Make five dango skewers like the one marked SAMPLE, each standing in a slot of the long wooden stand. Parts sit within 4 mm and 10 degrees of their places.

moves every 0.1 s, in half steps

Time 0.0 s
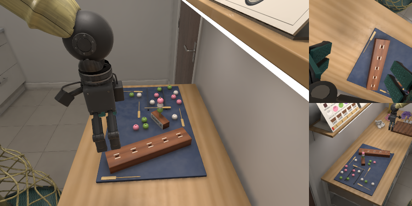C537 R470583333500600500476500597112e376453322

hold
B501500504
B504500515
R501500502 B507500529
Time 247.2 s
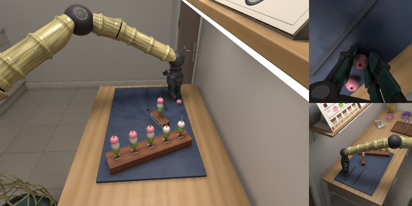C537 R528654476500600500587500550026e425542445

hold
hold
R500498500500500500494
hold
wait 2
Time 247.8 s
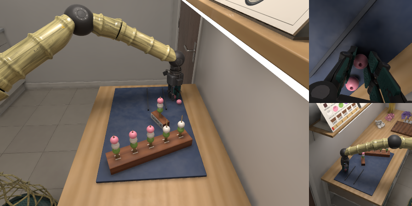C537 R528654476500600500587500550026e425543445

R497482499
R497464495
R493442477
R489426454
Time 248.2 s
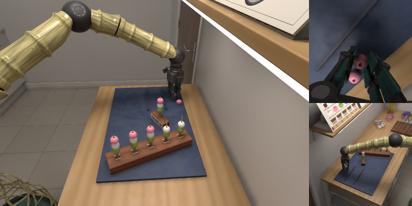C537 R528647474500600501587500550026e423537443

R487420433e476430478
R485424418498500501500
R483434410
R483438406
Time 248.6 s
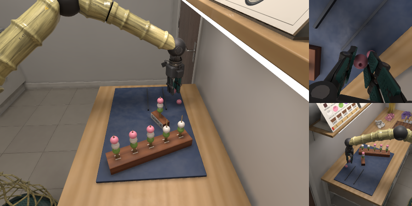C537 R525633460500600501587499550026e418521437

R481442402
R481444402
R481448400
R482450398e483450460
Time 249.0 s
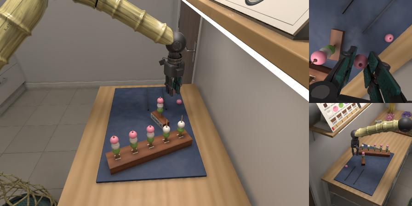C537 R521619436500600501587499550026e415506427

R483454397
R482454398
R481456396
R482460393
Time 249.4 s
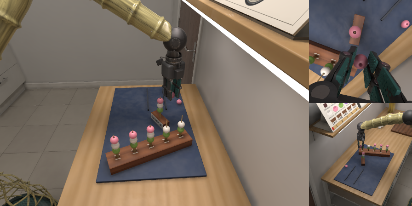C537 R517610414500600501587499550026e411496416

R482464395
R483468401
R484476412e492474466
R485484423
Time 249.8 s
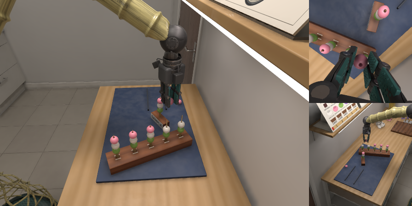C537 R514603393500600501587499550026e409488406

R490492438
R493500453
R494506470
R496508487
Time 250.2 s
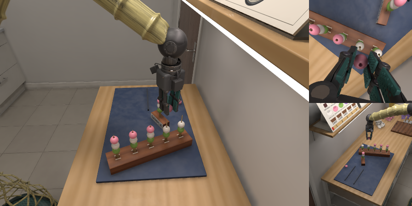C537 R512603382500600501587500550026e410485401

R497504495
hold
hold
hold
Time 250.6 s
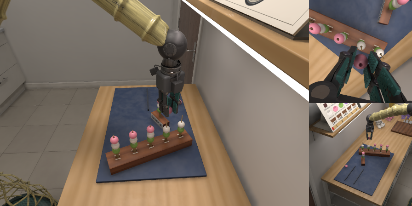C537 R512603382500600500587500550026e410485401

R497506504
R495516507
R495530509
R497540508499500498500
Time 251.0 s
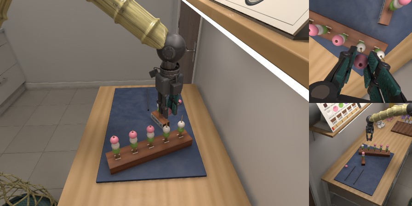C537 R512607383500600500587500550026e411486401

R497538504
R498528501
R497522499
R497522499
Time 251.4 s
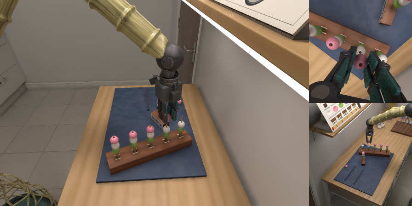C537 R512614383500600500587500550026e414489402

R498530501
R500536500
R499532498
R497522499
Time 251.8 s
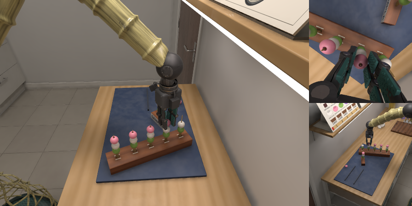C537 R512622383500600500587500550026e417491402

R497510499
hold
hold
R498500501500500500518
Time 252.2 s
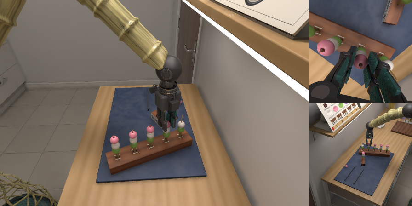C537 R512623383501600500587500550026e418491402

hold
hold
hold
R499490498
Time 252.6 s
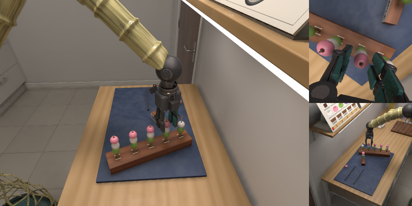C537 R511623383500600500587500550044e418491402

R499476498
R500458504
R501438511
R504434527
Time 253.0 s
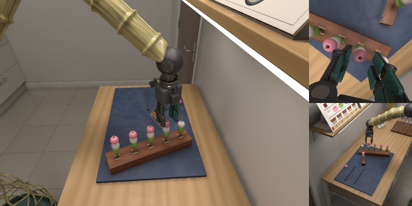C537 R512617384501600500587500550044e414489402

R514450551
R521476576
R528500595
R529516601e513542554
